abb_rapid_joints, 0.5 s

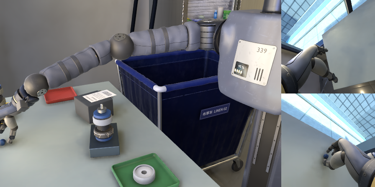R joints 85 26 -115 32 78 -34 46, 803 -384 19, 15 -6 -99, 92 -35 16, 16, tips 15 25 124, 16 69 126, 6 43 74, -10 40 66, -21 39 60. L joints 41 63 -5 122 67 -103 31, 466 362 229, 0 0 -100, -100 0 0, 96, tips 15 12 123, 21 -106 124, 4 -106 125, -13 -107 122, -28 -104 102. Torso joints 632. Base. Camera 764 430 465, -48 -79 -39, -85 52 -1
T_ROB_R: MoveAbsJ [85.4,25.6,-114.7,31.7,78.2,-33.9,45.7], vmax, fine, tool0;
T_ROB_R: g_MoveTo 16.1;
T_ROB_R: Set_thumb [15.2,24.8,124.0];
T_ROB_R: Set_index [15.6,68.6,125.7];
T_ROB_R: Set_middle [6.5,43.3,74.3];
T_ROB_R: Set_ring [-9.9,40.1,66.4];
T_ROB_R: Set_little [-20.9,39.0,59.6];
T_ROB_L: MoveAbsJ [41.1,63.4,-5.5,121.7,66.6,-102.9,31.2], vmax, fine, tool0;
T_ROB_L: g_MoveTo 96.0;
T_ROB_L: Set_thumb [15.0,12.0,123.1];
T_ROB_L: Set_index [21.1,-105.7,124.2];
T_ROB_L: Set_middle [4.0,-106.2,125.3];
T_ROB_L: Set_ring [-12.6,-106.9,121.5];
T_ROB_L: Set_little [-28.2,-104.4,102.2];
Set_torso [632.3];
Set_base [0.0,0.0,0.0];

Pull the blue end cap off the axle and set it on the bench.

T_ROB_R: MoveAbsJ [85.0,25.1,-114.4,30.7,78.6,-33.8,45.0], vmax, fine, tool0;
T_ROB_R: g_MoveTo 9.4;
T_ROB_R: Set_thumb [15.2,28.7,125.0];
T_ROB_R: Set_index [15.6,62.6,125.7];
T_ROB_R: Set_middle [6.5,43.4,74.5];
T_ROB_R: Set_ring [-9.9,40.2,66.5];
T_ROB_R: Set_little [-21.2,39.9,58.9];
T_ROB_L: MoveAbsJ [41.3,63.3,-5.7,121.5,66.5,-102.9,31.2], vmax, fine, tool0;
Set_base [-0.2,0.0,0.0];
